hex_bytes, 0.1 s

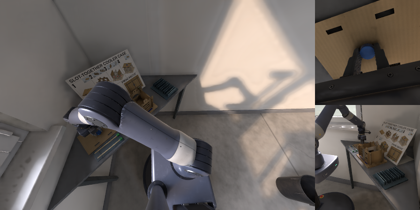R -374 667 224, 0 100 0, 69 0 73, 28. Base. Camera 1486, 0 84 54, 100 0 0

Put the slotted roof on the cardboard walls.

8017FF7A8800800800FF9800800800
